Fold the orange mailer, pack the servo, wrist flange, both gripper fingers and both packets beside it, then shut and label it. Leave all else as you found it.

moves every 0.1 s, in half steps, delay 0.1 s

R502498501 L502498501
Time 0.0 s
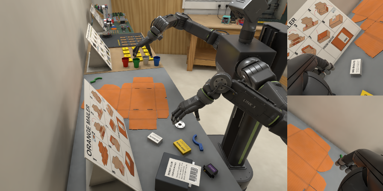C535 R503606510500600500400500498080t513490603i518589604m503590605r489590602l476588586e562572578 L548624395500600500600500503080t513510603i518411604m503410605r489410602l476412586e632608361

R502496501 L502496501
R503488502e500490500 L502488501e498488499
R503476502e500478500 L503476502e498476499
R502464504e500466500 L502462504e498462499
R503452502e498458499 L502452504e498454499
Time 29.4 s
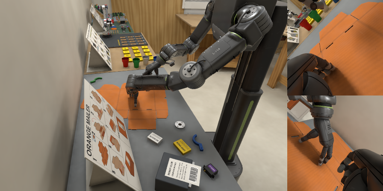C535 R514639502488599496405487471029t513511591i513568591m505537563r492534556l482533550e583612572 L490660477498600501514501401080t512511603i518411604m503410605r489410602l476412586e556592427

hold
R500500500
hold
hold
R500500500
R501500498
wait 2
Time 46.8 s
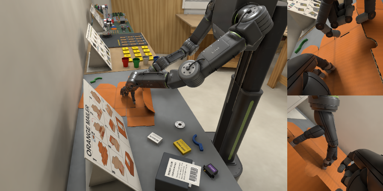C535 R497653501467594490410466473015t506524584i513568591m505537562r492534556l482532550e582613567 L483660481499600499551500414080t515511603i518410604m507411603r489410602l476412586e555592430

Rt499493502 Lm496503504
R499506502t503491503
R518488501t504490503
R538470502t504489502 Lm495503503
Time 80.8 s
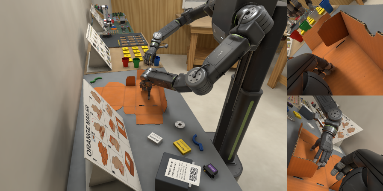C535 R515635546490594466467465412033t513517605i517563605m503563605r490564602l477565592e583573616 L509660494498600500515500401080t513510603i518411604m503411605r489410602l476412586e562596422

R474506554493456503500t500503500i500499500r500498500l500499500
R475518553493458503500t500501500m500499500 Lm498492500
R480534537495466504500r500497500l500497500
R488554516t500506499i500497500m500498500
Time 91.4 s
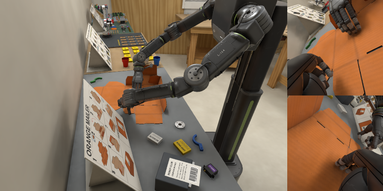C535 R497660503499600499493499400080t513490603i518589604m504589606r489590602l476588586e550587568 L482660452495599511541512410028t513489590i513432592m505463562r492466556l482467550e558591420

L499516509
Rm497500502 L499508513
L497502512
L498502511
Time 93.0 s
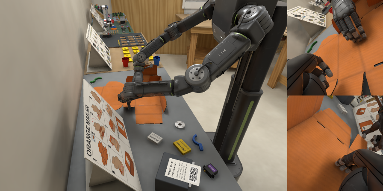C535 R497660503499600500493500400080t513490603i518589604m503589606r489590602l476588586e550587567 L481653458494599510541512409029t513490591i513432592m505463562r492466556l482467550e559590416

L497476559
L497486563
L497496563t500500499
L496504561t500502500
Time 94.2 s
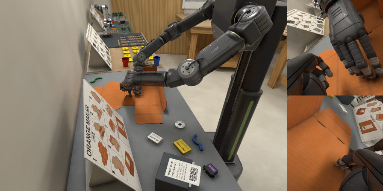C535 R497660504499600500493499400080t513490603i518589604m503591605r489590602l476588586e550587568 L480655486495599511541512409029t513489590i513432592m505463562r492466556l482467550e554592432

L500530496
hold
Rm497501502
hold
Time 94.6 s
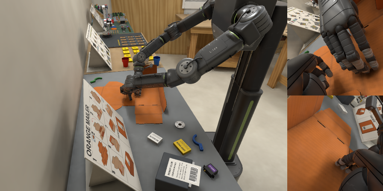C535 R497660504499600500493499400080t513490603i518589604m503590605r489590602l476588586e550587567 L480661486495599511541512409029t513489590i513432592m505463562r492466556l482467550e554592437

Rm497500502
L498500496t501501500
L497478493
R503518499 L498454487
R503498499 L501440472e505484435
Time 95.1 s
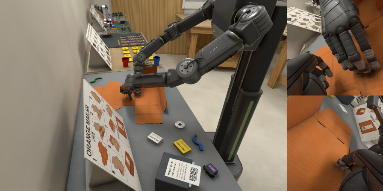C535 R497660504499600499493499400080t513490603i518589604m503590605r489590602l476588586e550587567 L480659486495599511541512409029t513490591i513432592m505463562r492466556l482467550e554592436

R507478497 L503442457
R529466483505500499500m498500501 L504446447t500499500
R555464468498500499500m501499499 L507444446
R568488462493500500500m502499499 L509436454
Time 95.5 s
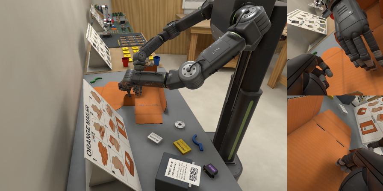C535 R500657502500600502493502400080t513490603i518589604m501590607r489590602l476588586e550585570 L480649478494599511541512410029t513489591i513432592m505463562r492466556l482467550e555590424

R563514466e511512505 L512432461
R540530477m501500499e506514490 L534448448
R519534488503500499500 L559472430
R506530494508500498500 L579490417
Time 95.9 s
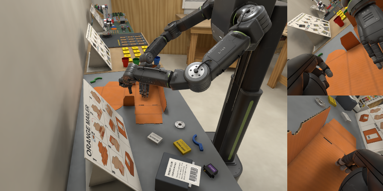C535 R509659496500600499493499400080t513490603i518589604m503589605r489590602l476588586e552586573 L484638469494599511541512410028t513489591i513432592m505463562r492466556l482467550e558586413

R504524498510500499500 L586496412
R504522500m500501501 L586498412
L585500411
Rm501502503 L582502412
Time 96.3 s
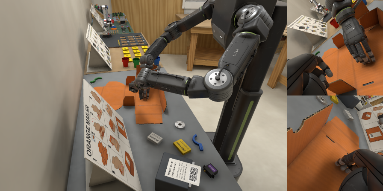C535 R509660496499600501493501400080t513490603i518589604m503588603r489590602l476588586e551587571 L499637454494599511541512410028t513489591i513432592m505463562r492466556l482467550e572585396

L582504412e578462430
L580514415
Rm501503503 L573530423
L550556444
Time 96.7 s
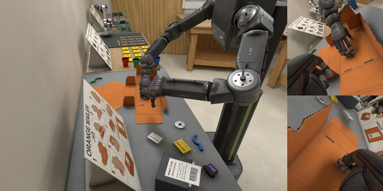C535 R509660496499600500493500400080t513490603i518589604m503588604r489590602l476588586e551588571 L513638438494599511541512410028t513489591i513432592m505463562r492466556l482467550e586579383

R503522502 L527580467
Rm501504503 L510596487
L502596497
Rm500505502 L501568498
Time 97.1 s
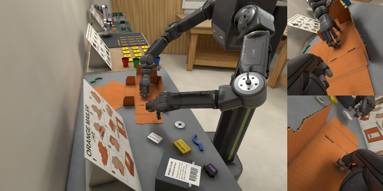C535 R509660496499600500492500400080t513490603i518589604m504588605r489590602l476588586e552588571 L519652433495599511541513410028t513489591i513432592m505463562r492466556l482467550e592581382

hold
hold
Rm500505501
hold
Rm500506501
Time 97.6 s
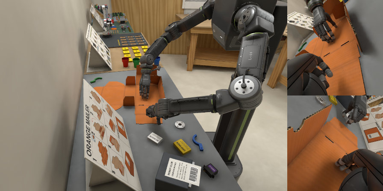C535 R509660496499600499493499400080t513490603i518589604m504589606r489590602l476588586e552588571 L519658433495599511541512409028t513489591i513432592m505463562r492466556l482467550e591586385

hold
hold
L497500498
Rm499507500
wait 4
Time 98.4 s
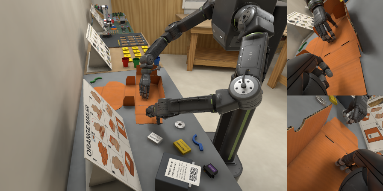C535 R509660496499600500493499400080t513490603i518589604m503589605r489590602l476588586e552588571 L519658433494599511541512409028t513489591i513432592m505463562r492466556l482467550e591586385

hold
L500516500
L499530502
Rm499507501 L500534504
L497528505
L499516509
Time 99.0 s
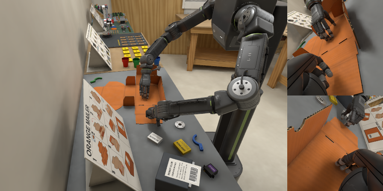C535 R509660496499600500493499400080t513490603i518589604m503589605r489590602l476588586e552588571 L519662433494599511541512409028t513489591i513432592m505463562r492466556l482467550e591588387

L499508513
L499502513
L498502511
Rm500508500 L498500508t500499500
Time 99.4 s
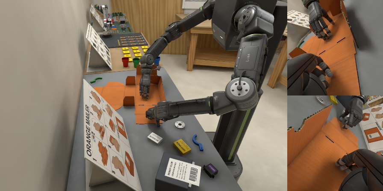C535 R509660496499600500493499400080t513490603i518589604m503589605r489590602l476588586e552588571 L519663435494599510541512409029t513490591i513432592m505463562r492466556l482467550e590589388

L498498508
Rm500509500 L498494508t501498499
L499490506t501497499
Rm500510500 L499484506t501496498
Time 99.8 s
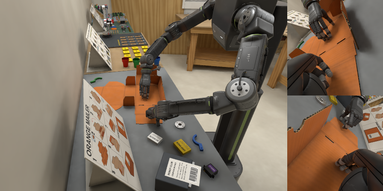C535 R509660496499600500493500400080t513490603i518589604m503588605r489590602l476588586e552588571 L519663435494599511541512409031t512491592i513432592m505463562r492466556l482467550e590589388

L498480508t502496498
L498472508e496482488
L498466511t502495498
Rm500511499 L499458518t502495497
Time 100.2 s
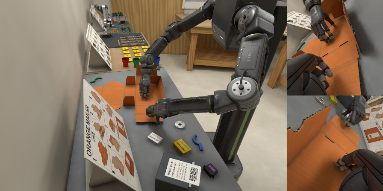C535 R509660496499600500493500400080t513490603i518589604m503588605r489590602l476588586e552588571 L518659436494599510541512409030t512491591i513432592m505463562r492466556l482467550e590587386

L497454524
L496454533
L497460540t502497498
L496466549
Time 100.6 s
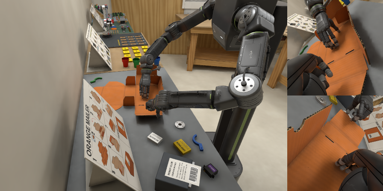C535 R509660496499600500492500400080t513490603i518589604m503589605r489590602l476588586e552588571 L518651439494599510541512409027t513488590i513432592m505463562r492466556l482467550e590583384

Rm499511500 L497474555t501499499
L498484557t500500499
L498490557t500501500
L498498557t499502500
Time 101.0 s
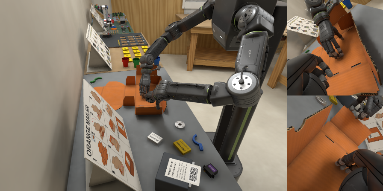C535 R509660496499600500492500400080t513490603i518589604m503590605r489590602l476588586e552588571 L518646448494599510541512409025t514486589i513432592m505463562r492466556l482467550e587583384

L495504558t500503500
L495512555t500503500
Rm499510499 L497514547t500503500
L500500516
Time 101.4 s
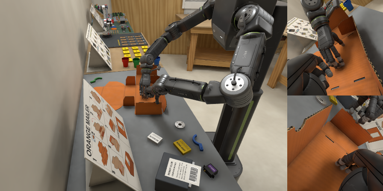C535 R509660496499600499493499400080t513490603i518589604m503590606r489590602l476588586e552588572 L518646458495599511541512409027t514488590i513432592m505463562r492466556l482467550e584586388

Rm499509499 L500480484
L501456472500500500500
L502446478500498500500
L518458485502486501500
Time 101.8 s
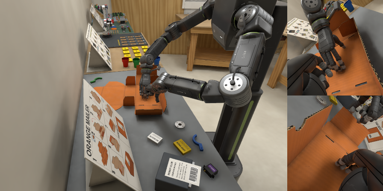C535 R509660496499600499493499400080t513490603i518589604m503591605r489590602l476588586e552588571 L518643459494599511541512409029t513489590i513432592m505463562r492466556l482467550e584585388

L537478490503472502500t499500500
L552494492503462502500
L556500492505458503500
L557500495505458503500
